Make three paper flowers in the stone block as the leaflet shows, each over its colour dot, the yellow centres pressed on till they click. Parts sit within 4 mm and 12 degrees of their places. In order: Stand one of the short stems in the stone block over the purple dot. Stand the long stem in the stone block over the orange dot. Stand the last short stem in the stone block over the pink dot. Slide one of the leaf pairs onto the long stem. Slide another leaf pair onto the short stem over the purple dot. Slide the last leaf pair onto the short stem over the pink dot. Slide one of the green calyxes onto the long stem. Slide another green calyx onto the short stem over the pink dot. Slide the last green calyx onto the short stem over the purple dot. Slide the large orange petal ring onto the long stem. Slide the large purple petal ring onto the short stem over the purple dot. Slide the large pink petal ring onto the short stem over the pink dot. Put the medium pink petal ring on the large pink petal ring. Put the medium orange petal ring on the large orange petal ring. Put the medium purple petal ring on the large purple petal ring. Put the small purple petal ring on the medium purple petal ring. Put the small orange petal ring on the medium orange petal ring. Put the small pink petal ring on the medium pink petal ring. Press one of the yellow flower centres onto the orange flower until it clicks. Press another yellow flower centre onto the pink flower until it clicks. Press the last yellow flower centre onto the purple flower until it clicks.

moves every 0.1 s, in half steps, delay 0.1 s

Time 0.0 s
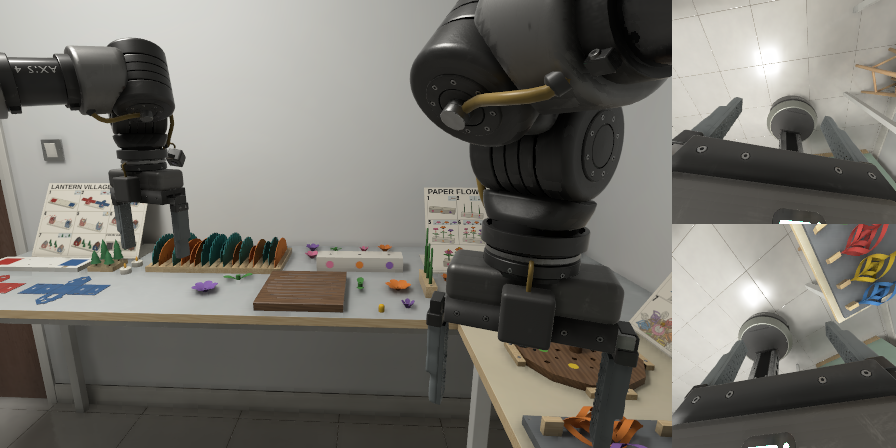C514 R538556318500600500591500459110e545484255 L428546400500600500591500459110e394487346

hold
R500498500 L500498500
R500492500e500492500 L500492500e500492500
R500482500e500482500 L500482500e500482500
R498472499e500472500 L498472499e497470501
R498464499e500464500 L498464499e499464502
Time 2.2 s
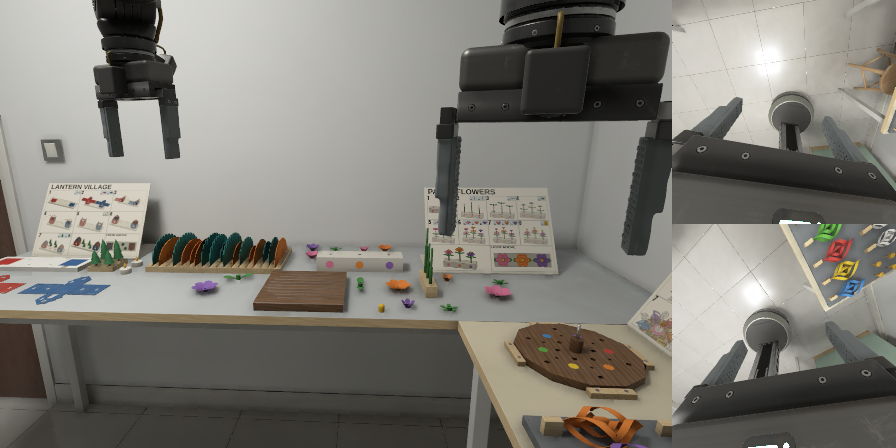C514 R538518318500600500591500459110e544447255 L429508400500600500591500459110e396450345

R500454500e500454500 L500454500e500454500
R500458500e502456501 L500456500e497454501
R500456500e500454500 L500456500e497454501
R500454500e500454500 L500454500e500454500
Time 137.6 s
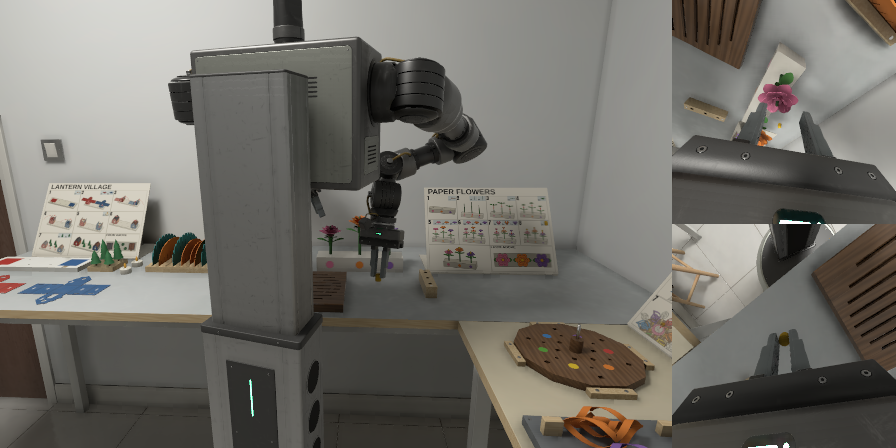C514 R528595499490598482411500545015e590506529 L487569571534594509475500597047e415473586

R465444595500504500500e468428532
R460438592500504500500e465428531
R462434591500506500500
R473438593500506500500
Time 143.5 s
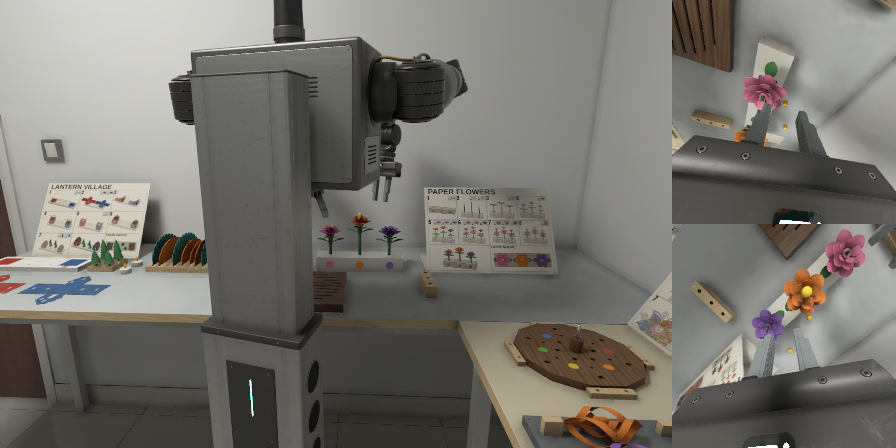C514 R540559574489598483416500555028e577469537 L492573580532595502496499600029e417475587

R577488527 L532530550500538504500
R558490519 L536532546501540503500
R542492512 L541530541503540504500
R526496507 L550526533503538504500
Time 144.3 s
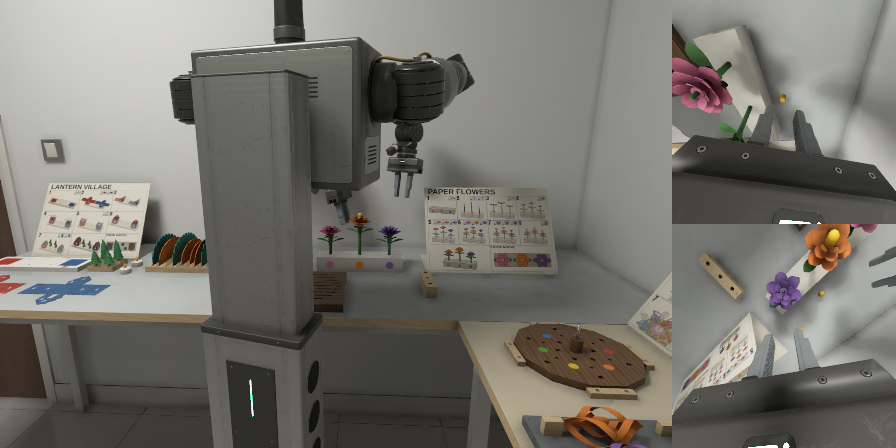C514 R557557580489598483416500555028e580466536 L511583593523596487548500588028e443481584

L558530487504538505500e587532464
L548544484503538502500e571554467
L538552482503538502500e562558464
L523554483503534502500
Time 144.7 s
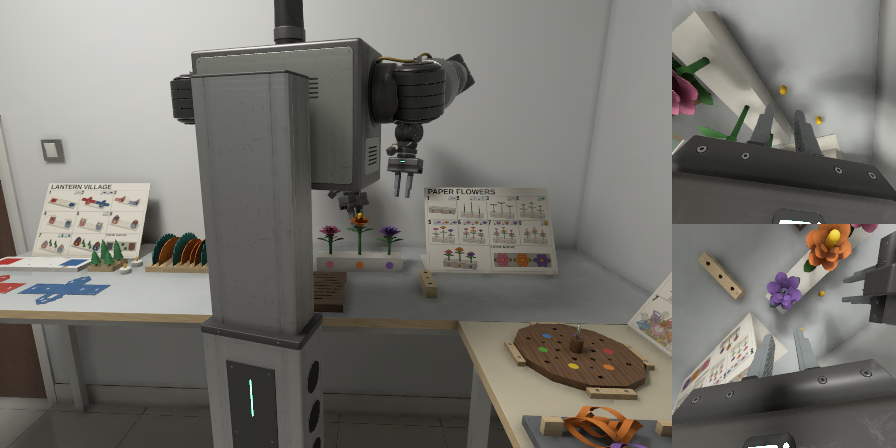C514 R557557580489598483416500555028e580466536 L522590591517597484569500572028e460487577

L514550487503530502500
R500498500 L509540491503520502500
L508530493502512501500
L503522495
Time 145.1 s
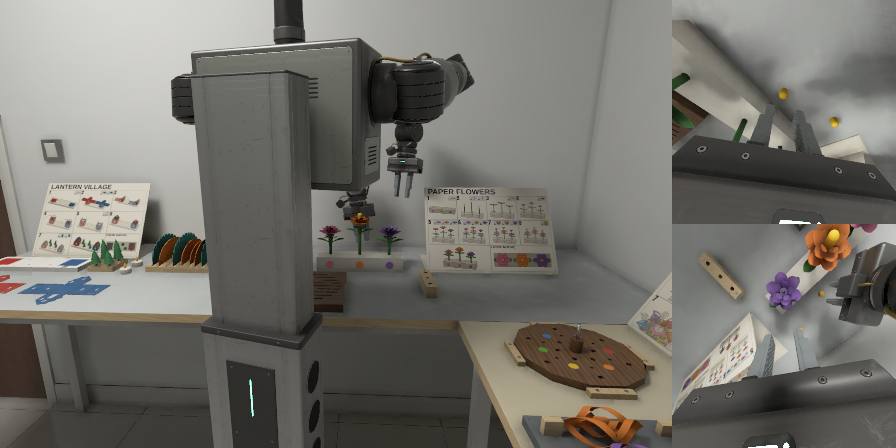C514 R557556580489598483416500555028e580466536 L525599588513598483581500559028e469496571

L501514498
hold
hold
hold
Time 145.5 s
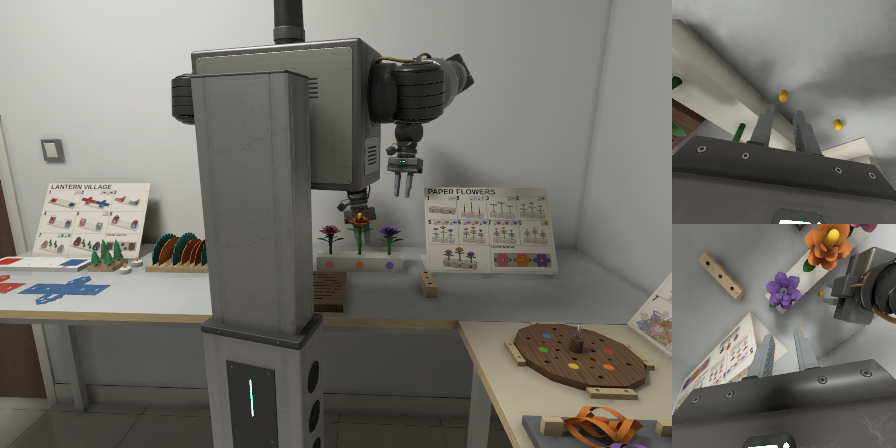C514 R557556580489598483416500555028e580466536 L525602588512598483582500558028e471499569

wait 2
L501514498
L502528497
L502544492
L503550490
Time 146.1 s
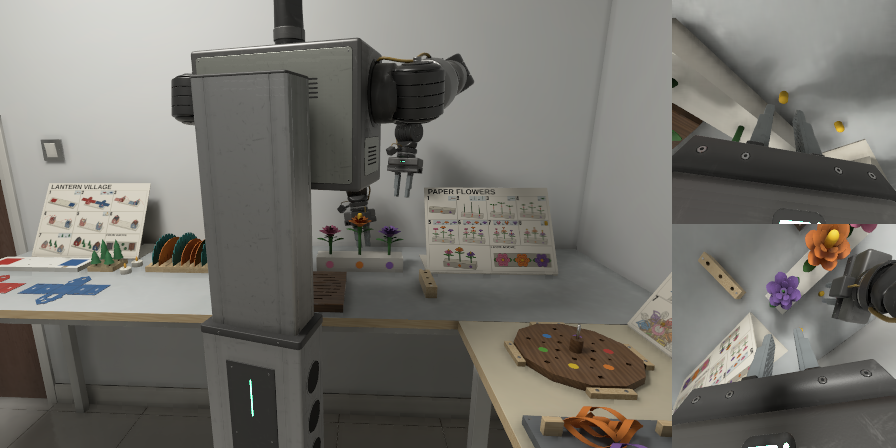C514 R556556580489598483416500555028e580466536 L525604588512598483582500558028e472501568

L503544490
L504532493
L501518498502500501500
L501510498
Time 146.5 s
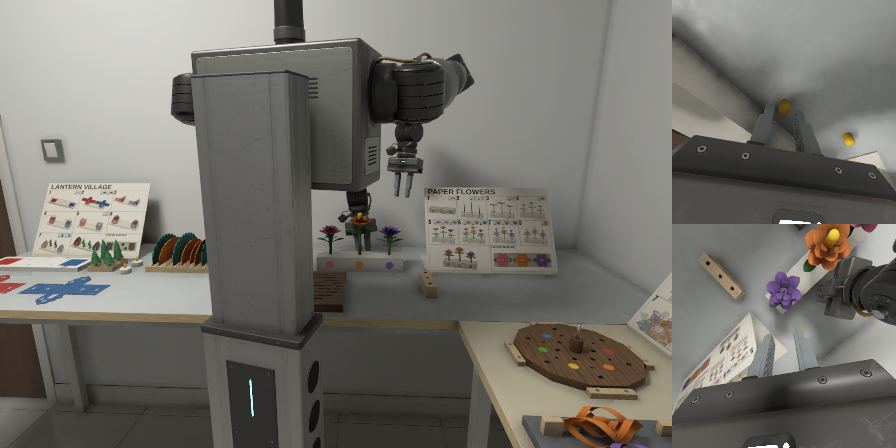C514 R557556580489598483416500555028e580466536 L526612586512598483582500558028e474509564

hold
hold
hold
L499500502500500500482
hold
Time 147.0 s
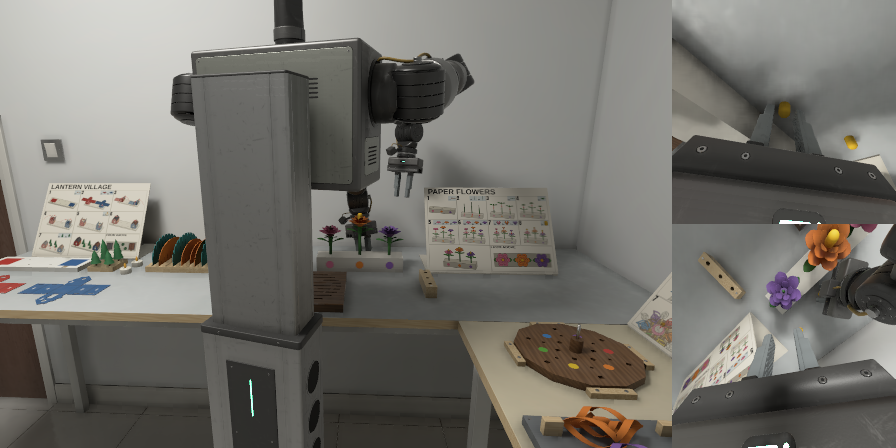C514 R557556580489598483416500555028e580466536 L526614586512598483582500558028e475510562

hold
hold
hold
L500500500500500500494
L500500500500500500504
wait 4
L498486508
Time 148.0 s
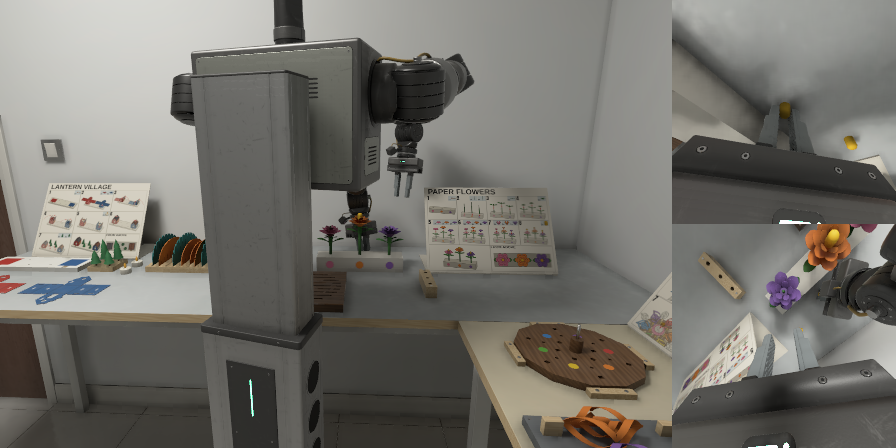C514 R557556580489598483416500555028e580466536 L526614586512598483582500558015e475510562

L496470516
L484448525500492500500
R498502499 L470436520500486500500
R495516502 L448426507500480500500
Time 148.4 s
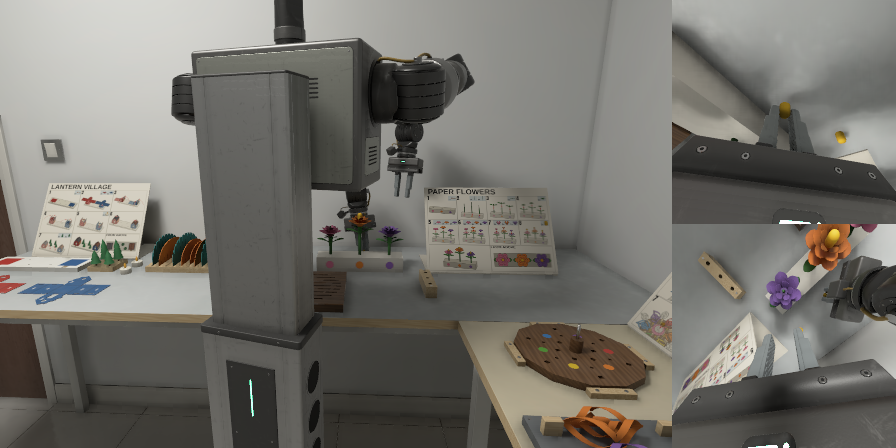C514 R557556580489598483416500555028e580466536 L524607589512598484580500560015e473506566

R489534503503498499500 L432424487498478499500
R482562511507494495500 L429418476498478499500
R474582518512490491500 L435416473497478501500
R468596532517486491500 L447412475497480501500
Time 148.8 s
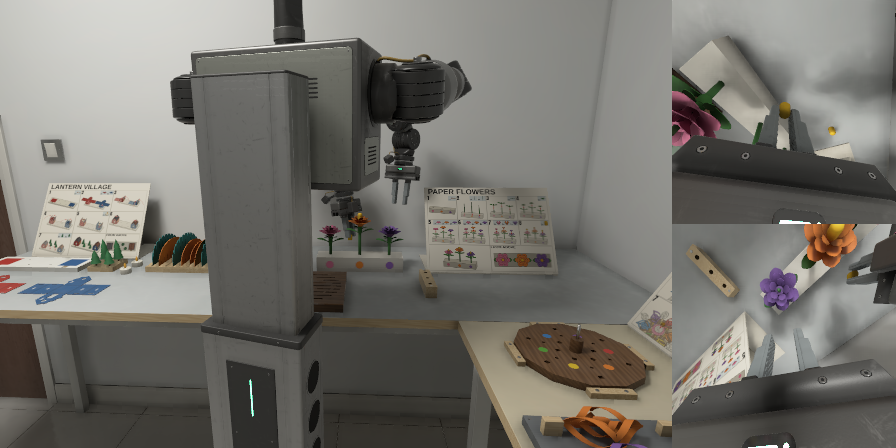C514 R554565582491599486415500553028e579470537 L512592587515598486570499571015e454490579

R469600542518486492500 L459412475497480501500
R488600550518486492500 L460426466499480502500
R508600551517488491500 L455444454499482502500
R527590545513492493500 L454466451499486502500
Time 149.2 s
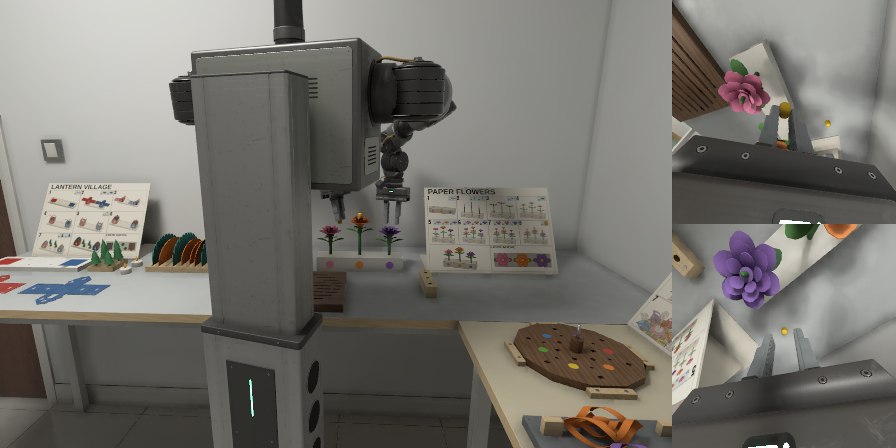C514 R550585590498600496410500544028e571483541 L503576582517598488560499580015e440477584

R533576535 L462480461497490501500
R531558522e471568498 L474490472
R524544514e475558495 L485494482
R515528506e484538496 L491498488
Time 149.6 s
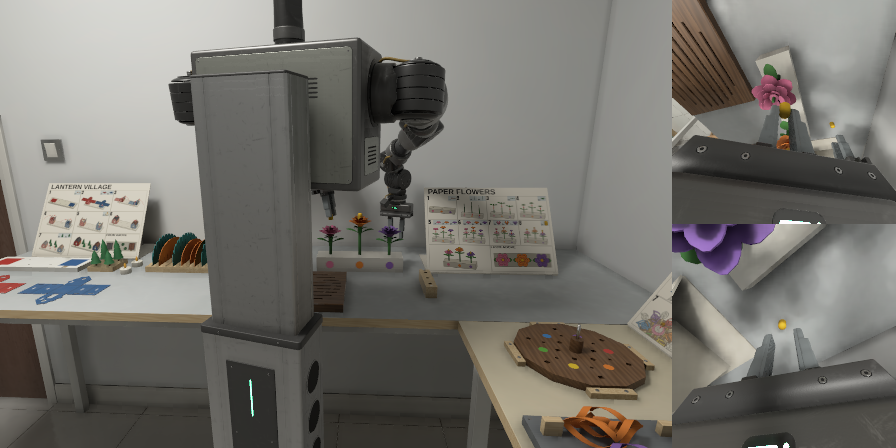C514 R556599596500600499409500542028e563497542 L496572574517598489555500584015e431473586

R507516504 L495498493
hold
hold
hold
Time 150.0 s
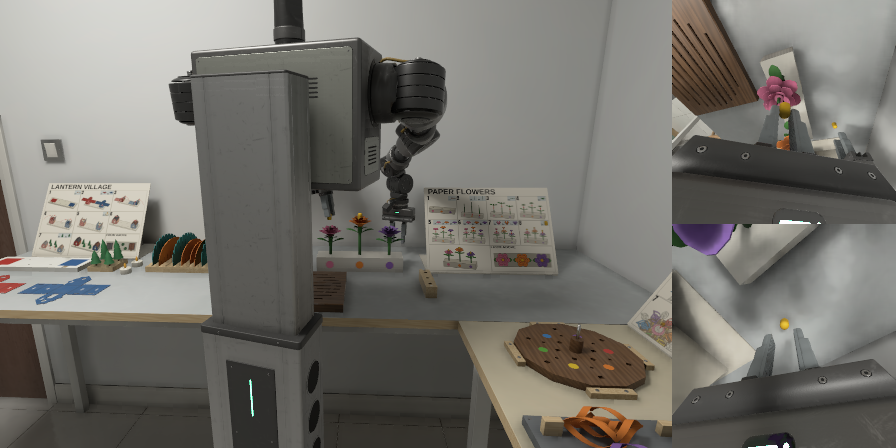C514 R557602597500600500409500542028e560503541 L495571573517598488555500584015e430473586

hold
R500500500
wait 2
R500514500 L502504488
R500530500 L505510480
R500546500 L506516481
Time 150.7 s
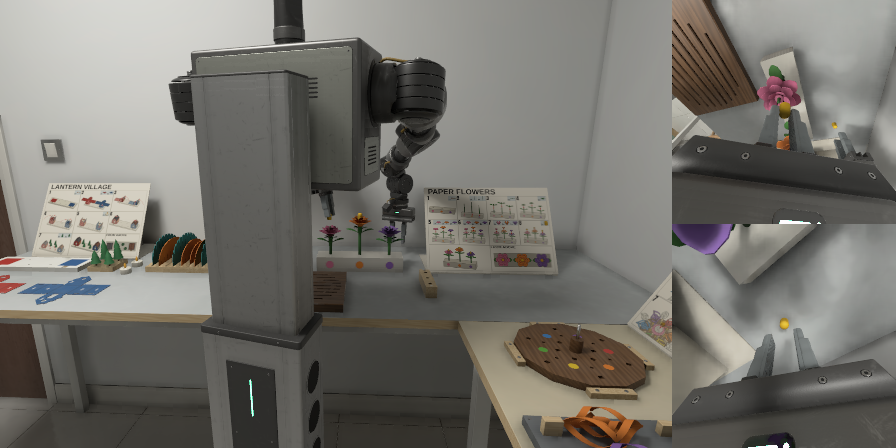C514 R557602597500600500409500542028e560503541 L495572573517598488555500584015e430473586

R502552501 L504518489
R502546501 L501520494
R499530502 L499520497
R499516502 L500520500
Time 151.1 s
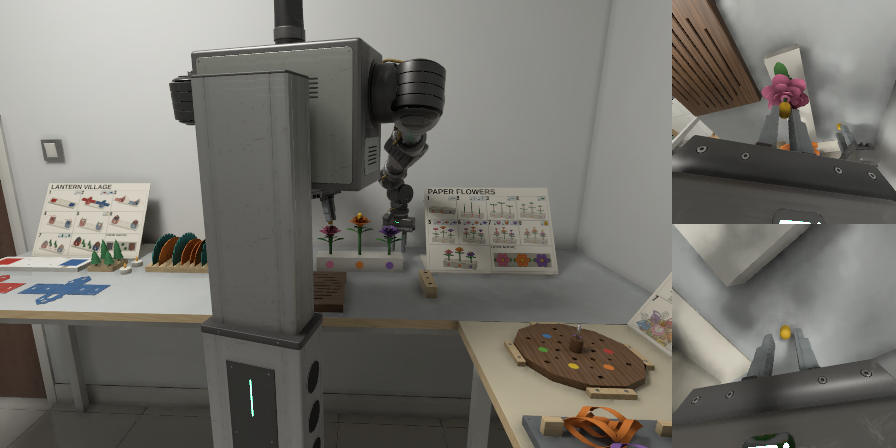C514 R558612597500600500409500542028e551514540 L496575570517598488555501584015e432476586

R499510502500500500482 L500520500502500501500
L500520500
L500520500
R500500500 L498522499
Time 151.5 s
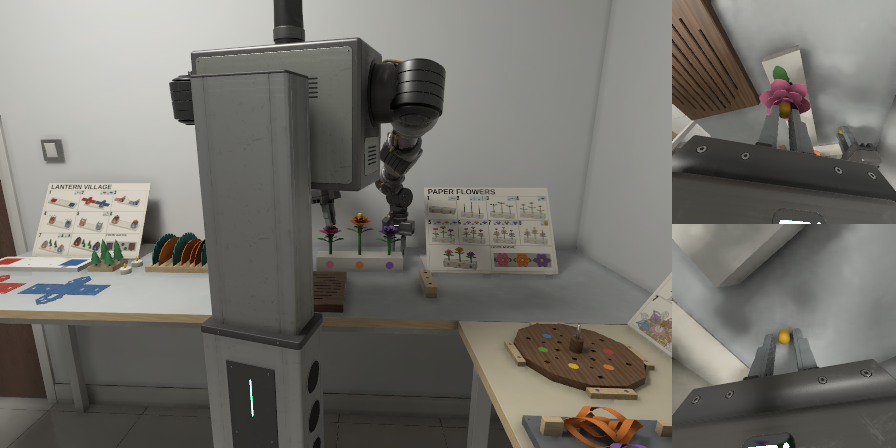C514 R557614597500600499409500542018e548517538 L496579570517598489555500584015e432479586

L497524501
L497522501
R501502503500500500494 L497520501
L496512500
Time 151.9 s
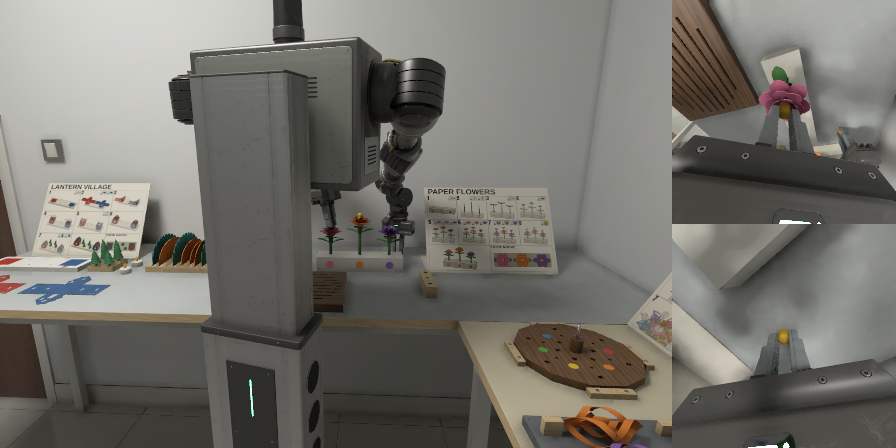C514 R557614596500600500409500542015e548517538 L497579570517598489555499583015e433479586

L496502500
L497494501
L498488499
L500486500
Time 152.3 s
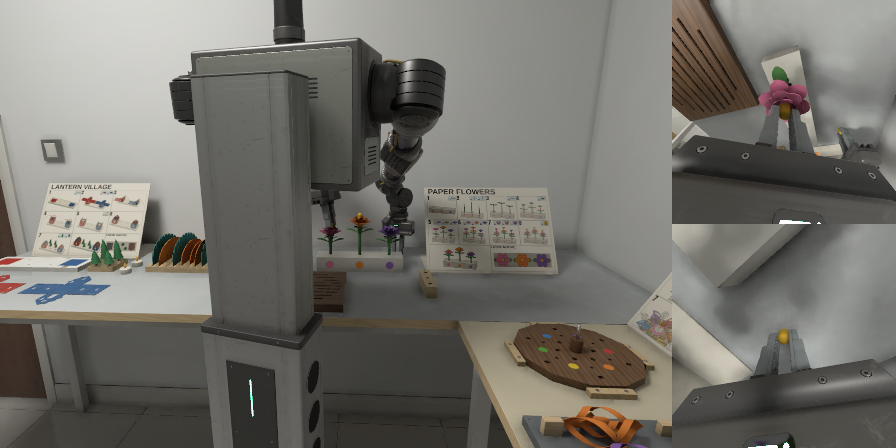C514 R557614597500600500409500542015e548517539 L496579570517598489555500584015e432479586

L500490500
L500494500
hold
hold
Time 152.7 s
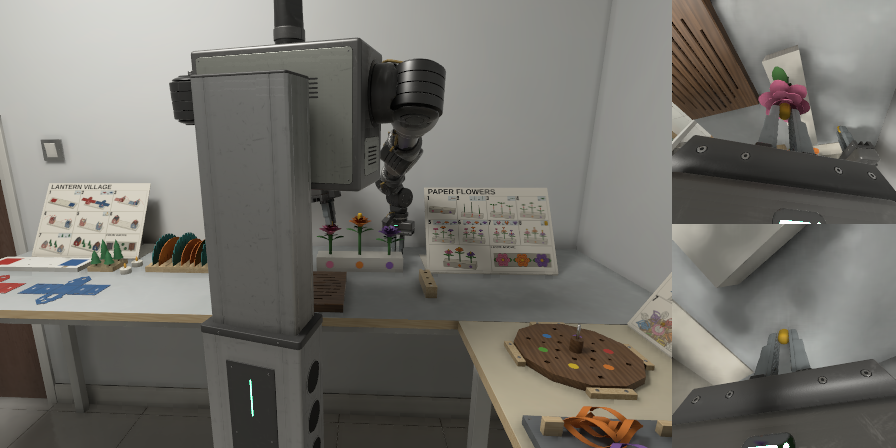C514 R557614597500600500409500542015e548517539 L496577570517598489555500584015e432478586

hold
L501504498
L501510498
L500510500
L498508499500500500513
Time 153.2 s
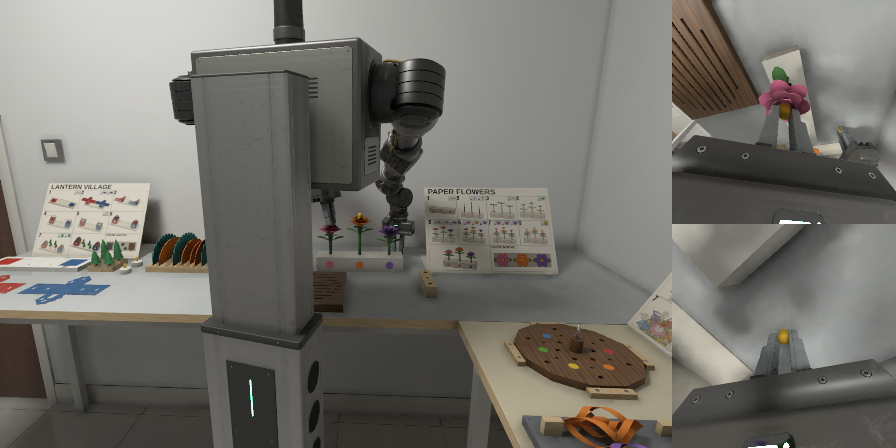C514 R557614597500600500409500542015e548517539 L496578570517598489555500584015e432478586

L498504499
hold
hold
R500498500 L500498500500500500540
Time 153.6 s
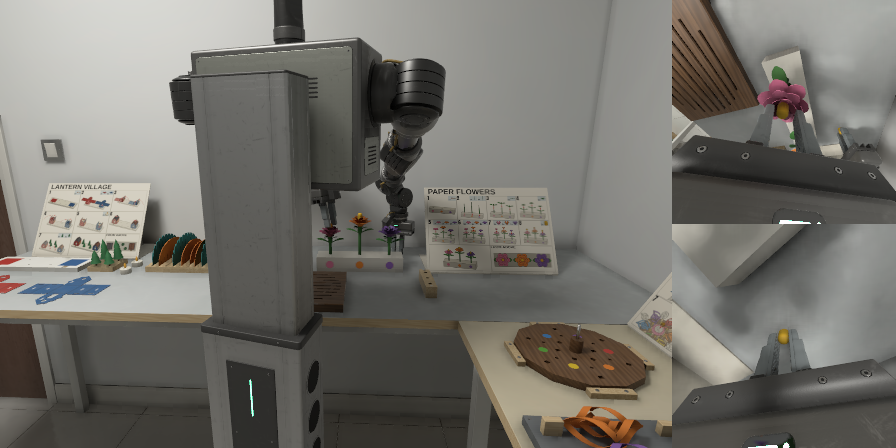C514 R557614597500600500409500542015e548517539 L496579570517598489555500584028e432479586

R500484500 L500484500500500500540
R503466499 L501462498500500500538
R501436498500504500500 L499432490
R498410495500506500500 L496410479
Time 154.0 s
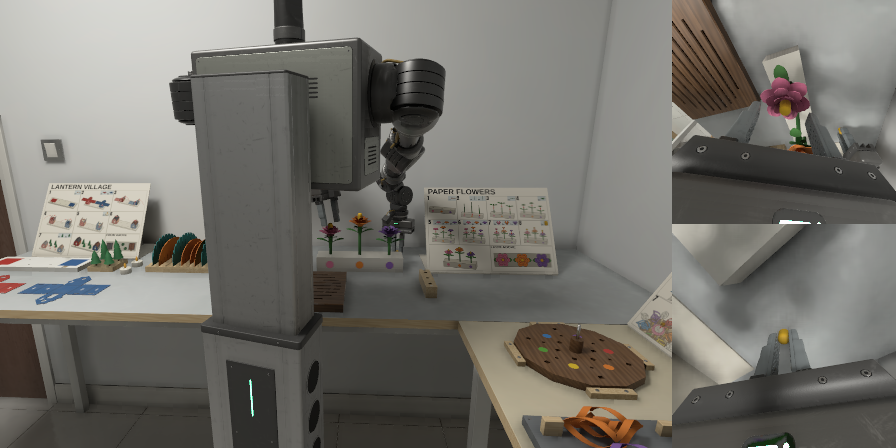C514 R557611597500600500409500542015e551514540 L496576570517598489555500584068e432477586

R496388491500508500500 L490396465e484420491
R494384483500508500500 L487396454e484418488
R489392471499508502500 L484404450e485424485
R481406460499508502500 L485416453
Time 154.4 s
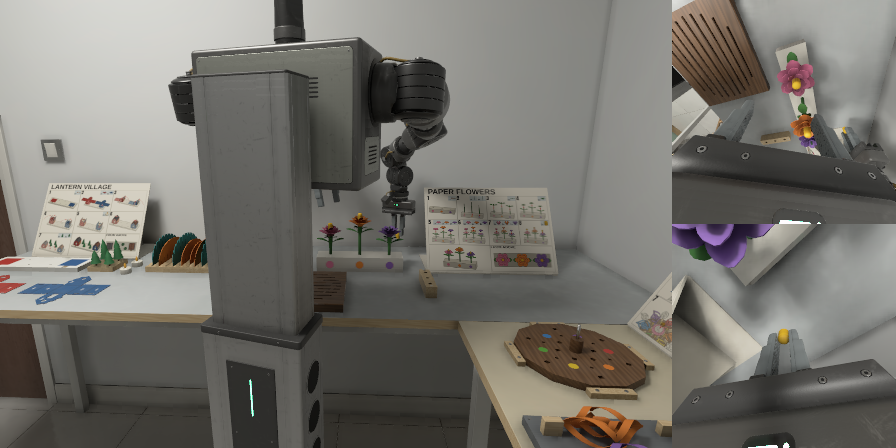C514 R557592596500600501412500547015e567496541 L495557564517598489555500584080e429462584

R473434441498508499500 L488436464
R467456424498508499500e556454478 L494452474
R462464417497508501500e547450483 L495472484
R463462419497508501500e537450484 L498484492
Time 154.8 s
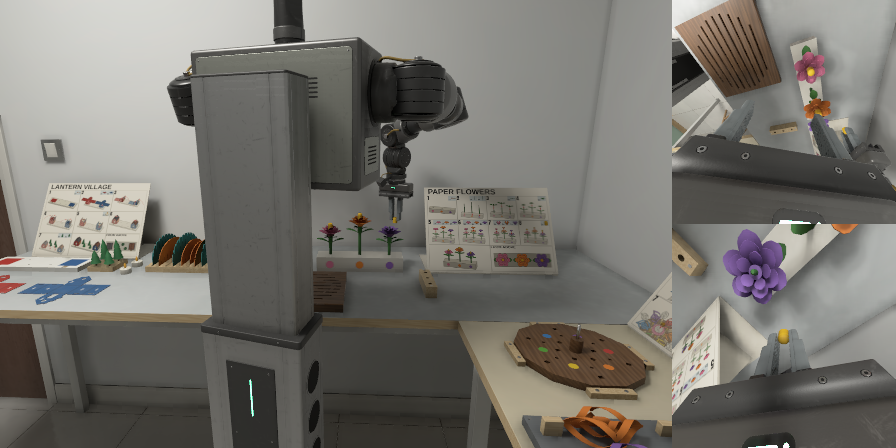C514 R552577585501600501414500551015e581485537 L492543556517598489555500584080e426452582

R464470429497506501500e520466488
R470484444497504501500
R480496461 L500500500
R487504474
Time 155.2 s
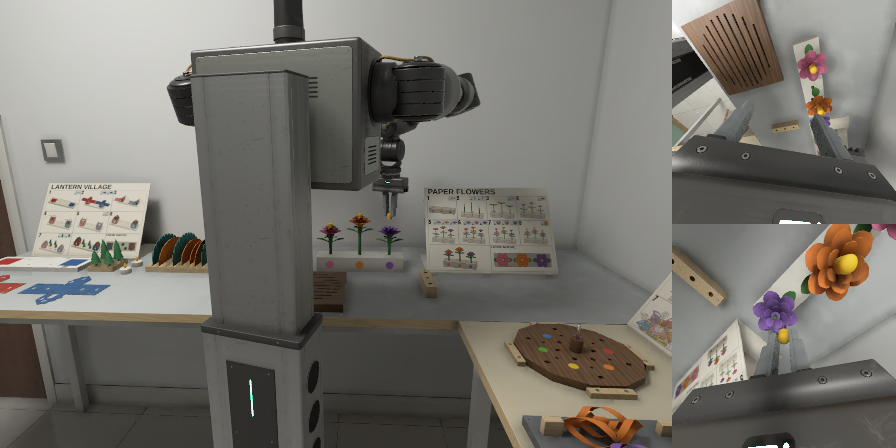C514 R545571572501600501416500554015e586477534 L492541555517598489555500584080e426450581

R492504486
R495504493
R497502496
hold
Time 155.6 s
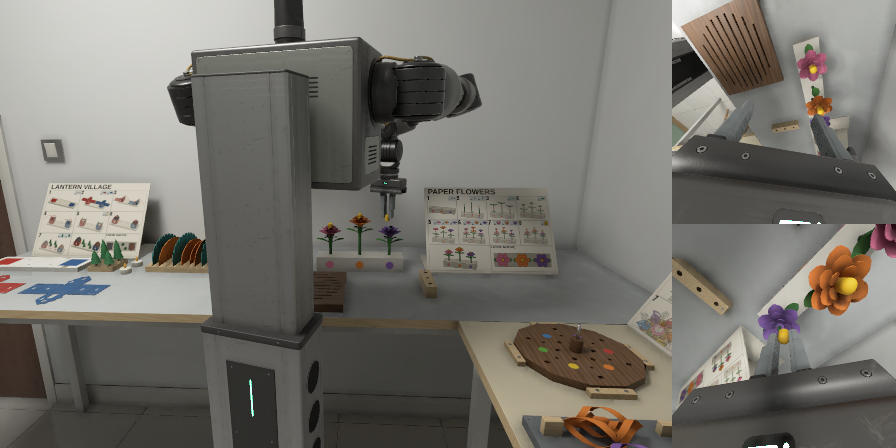C514 R543572568500600500416500555015e587478534 L492541555517598489555500584080e426450581

hold
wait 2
R508508498
R515516497
R514522499
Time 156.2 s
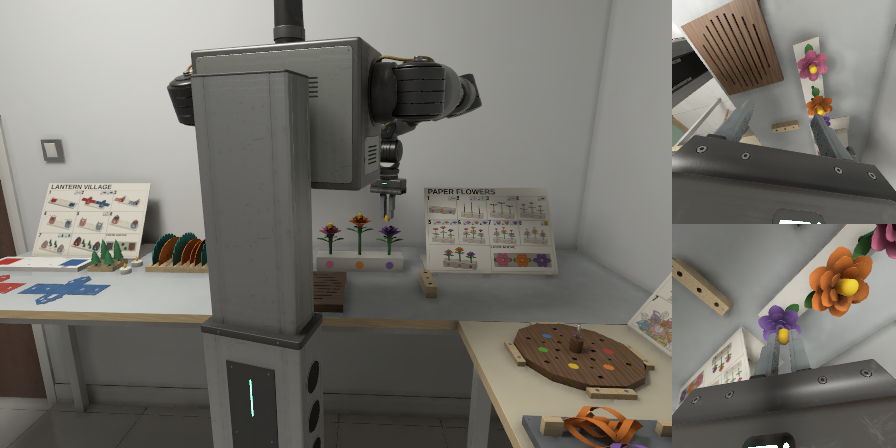C514 R544572568500600500416500555015e587478534 L492541555517598489555500584080e426450581

R507522499
R503522499
R498522499
R498524499
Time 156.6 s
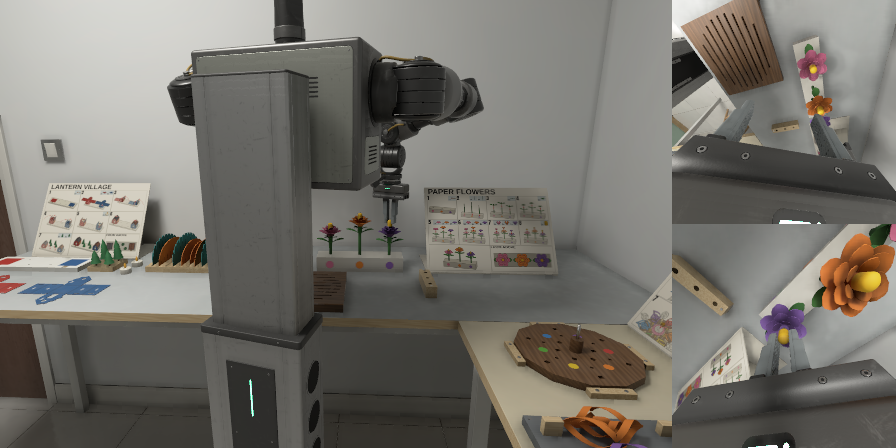C514 R546577568500600500416500555015e588481533 L492541555517598489555500584080e426450581

R500524500
R500520500
R501524498
R503524499500500500504
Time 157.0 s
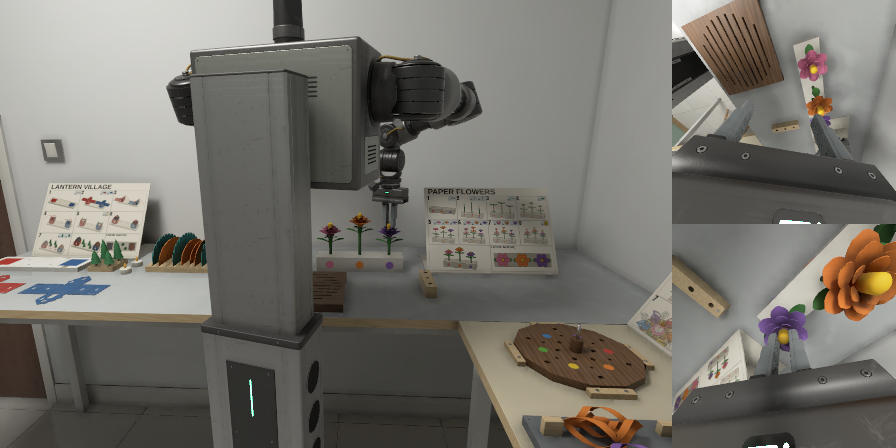C514 R545579568500600500416500555015e587483534 L492541555517598489555500584080e426450581

R503520499
R504512497
R502502497
R502494497
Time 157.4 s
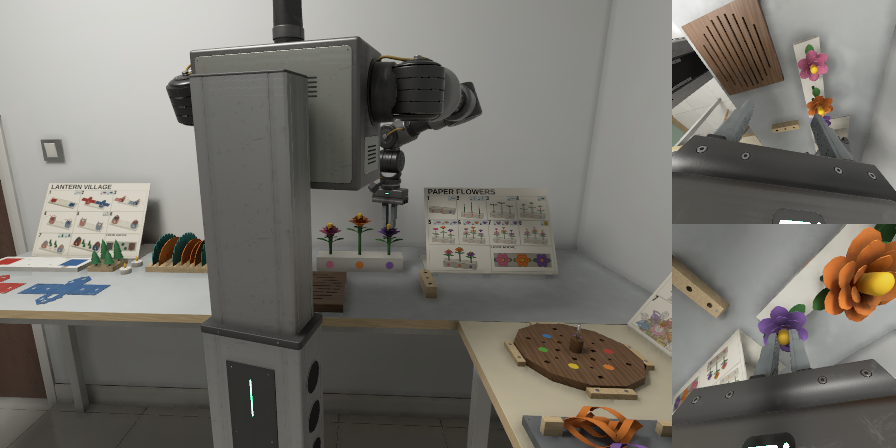C514 R545580568500600501416500555015e587484534 L492541555517598489555500584080e426450581

R501488498
R500486500
R498490499498500499500
R498494499
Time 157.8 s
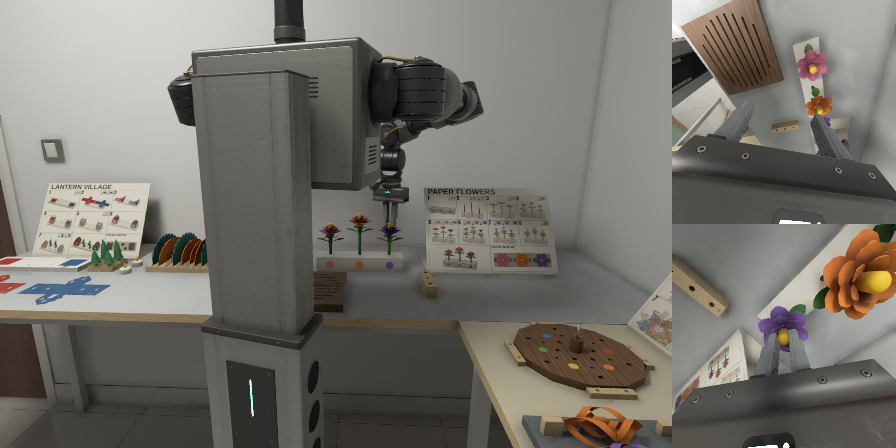C514 R546578568500600501416500555015e588483533 L492541555517598489555500584080e426450581

hold
hold
hold
R501500498
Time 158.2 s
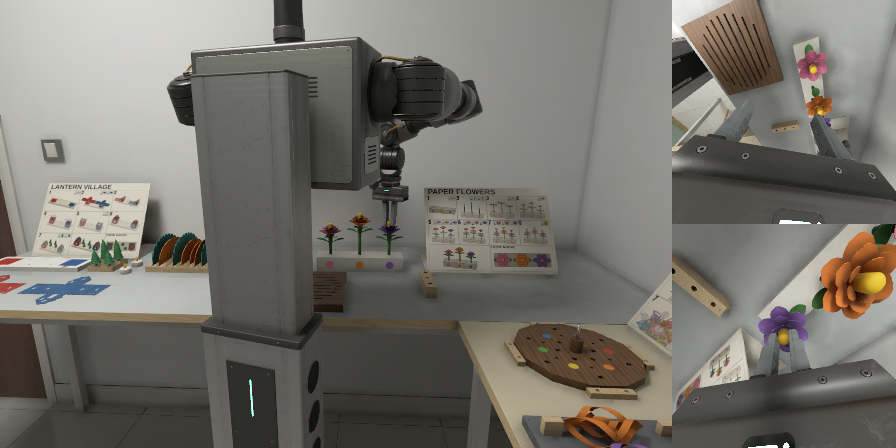C514 R545578568501600500416500555015e588482534 L492541555517598489555500584080e426450581

hold
hold
R500504500
R500510500
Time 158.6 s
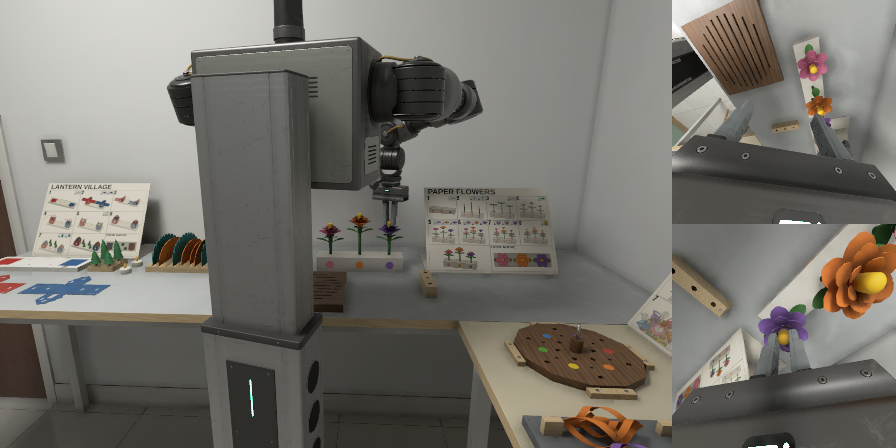C514 R545578568500600500416500555015e588482533 L492541555517598489555500584080e426450581

R501510498
R501508498500500500513
hold
hold
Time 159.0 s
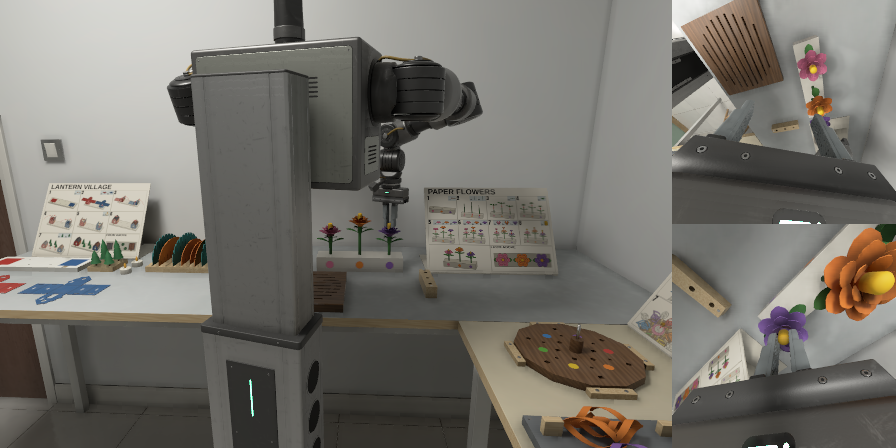C514 R546579568500600500416500555022e588483534 L492541555517598489555500584080e426450581

hold
R500498500500500500540
R500482500500500500540
R498462503500500500538
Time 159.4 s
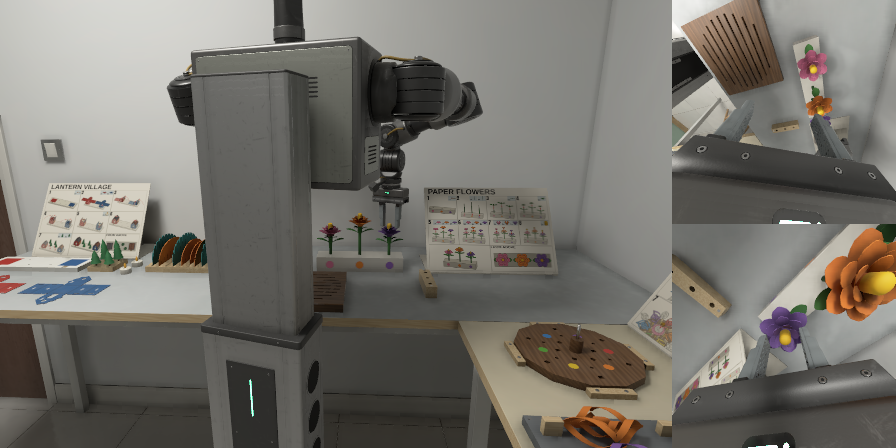C514 R546579568500600500416500555049e588484534 L492541555517598489555500584080e426450581

R496434516e492446502
R494412531e478418506
R495398545e468410507
R497394554
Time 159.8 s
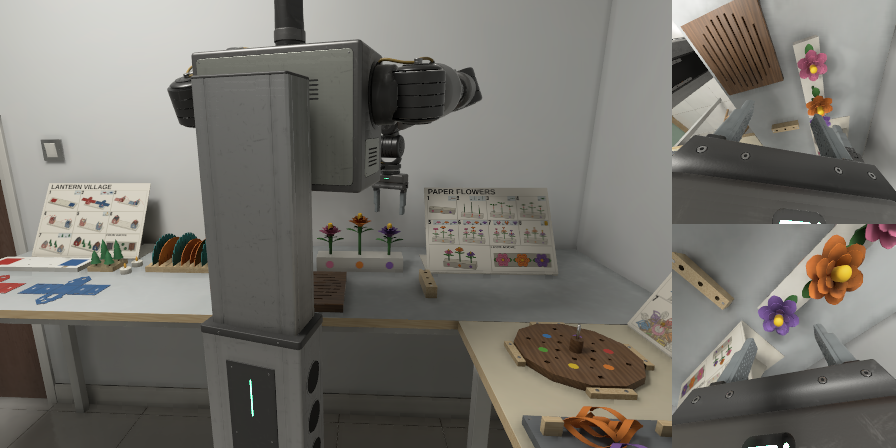C514 R545565572500600500416500555080e586474534 L492541555517598489555500584080e426451581

R505406553e467428502
R509414549e464426498
R511434538
R506450526
